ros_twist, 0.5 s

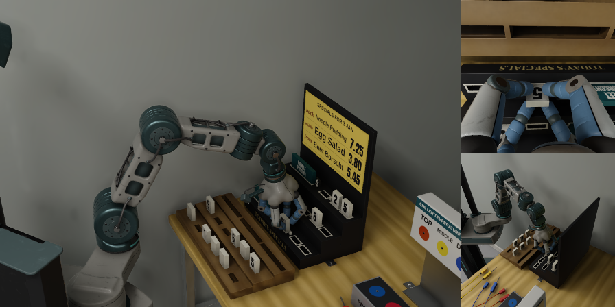R 544 -277 68, 22 -11 -97, 97 17 20, 26, tips 0 -23 156, 22 0 156, 0 22 156, -21 0 155. Base. Camera -805 -851 1101, 76 42 -49, 49 -87 0

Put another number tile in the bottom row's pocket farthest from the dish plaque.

twist: {linear: {x: -0.065, y: -0.045, z: 0.061}, angular: {x: -0.08, y: -0.06, z: -0.01}}
gripper: {position: 0.026}
thumb: {thumb_x: 0.000, thumb_y: 0.000, thumb_z: 0.000}
index: {index_x: 0.000, index_y: 0.000, index_z: 0.000}
middle: {middle_x: 0.000, middle_y: 0.000, middle_z: 0.000}
ring: {ring_x: 0.000, ring_y: 0.000, ring_z: 0.000}
cmd_vel: {linear: {x: 0.000, y: 0.000}, angular: {z: 0.000}}
